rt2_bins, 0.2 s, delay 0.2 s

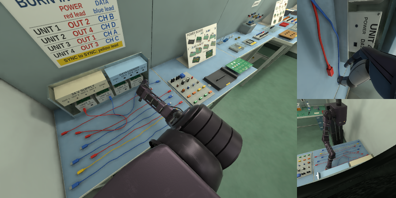R 489 -444 909, -11 -73 -67, 99 -15 0, 15, tips 13 20 104, 13 59 106, 6 36 62, -8 34 56, -18 33 50. Base. Head -45 55. Camera 102 -54 1525, 40 -40 -82, -71 -71 0

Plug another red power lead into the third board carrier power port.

0 129 129 128 128 128 128 207 128 128 128 128 128 128 128 128 128 128 128 128 128 128 128 128 128 128 128 128
